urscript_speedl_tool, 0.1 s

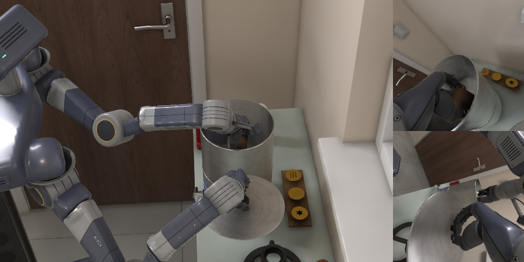R 53 1268 1055, 47 87 17, -34 0 94, 24, tips 15 27 124, 23 64 125, 6 66 125, -10 43 56, -22 41 51. L 53 1274 1266, 0 100 0, -40 0 -91, 44, tips 14 -17 124, 24 -76 125, 6 -76 125, -9 -40 61, -21 -40 55. Base. Camera 1569, -4 69 72, 100 5 0

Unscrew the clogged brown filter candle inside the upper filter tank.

speedl(in_tool([0.000, 0.000, 0.000, 0.00, 0.00, 0.00]), a=5) # right
rq_move(231) # right
set_thumb([0.007, -0.011, 0.001]) # right
set_index([0.000, 0.000, 0.000]) # right
set_middle([0.000, 0.000, 0.000]) # right
set_ring([0.000, 0.000, 0.000]) # right
set_little([0.000, 0.000, 0.000]) # right
speedl(in_tool([0.004, 0.000, 0.003, 0.00, 0.01, 1.33]), a=5) # left
rq_move(120) # left
set_thumb([0.002, 0.034, 0.000]) # left
set_index([0.000, -0.021, 0.000]) # left
set_middle([0.000, -0.023, -0.001]) # left
set_ring([0.001, 0.003, 0.014]) # left
set_little([-0.003, 0.004, 0.012]) # left
set_base([0.000, 0.000, 0.00])
